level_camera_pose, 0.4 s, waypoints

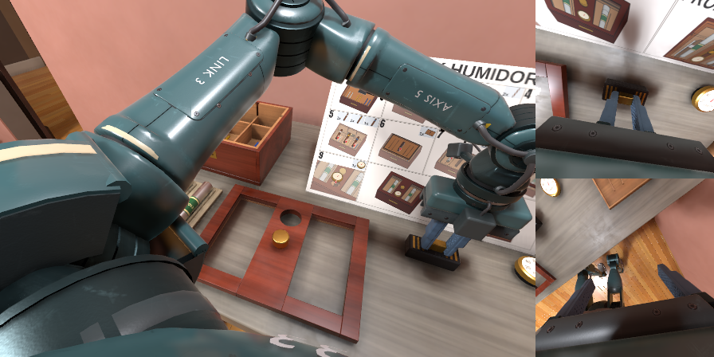R 389 169 -91, 1 100 1, 71 0 -71, 110. L 286 360 237, 1 100 1, 92 0 -39, 23. Base. Head 45 42. Camera 402, 0 67 74, 100 0 0
R597542227501600501571500429110 L571590309501600501592500461023 B500500500 E500500

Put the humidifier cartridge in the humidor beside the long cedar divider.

R597542227500600500571500429110 L571585310501600501592500461001 E497500
